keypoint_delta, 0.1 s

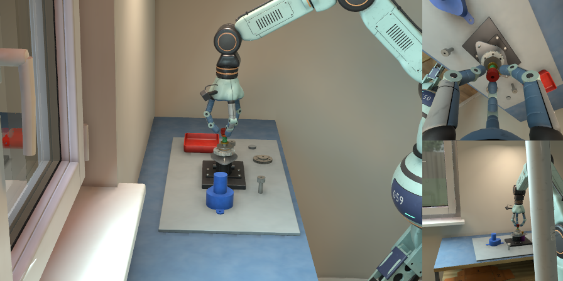R 56 626 1839, 0 100 0, -33 0 94, 29, tips 0 -23 147, 20 11 147, -20 11 147. Base. Camera 781, 1 34 94, 100 -3 0

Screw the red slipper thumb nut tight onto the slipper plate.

R500500500523499510476499489t500500500i499500500m500500500 B500500500
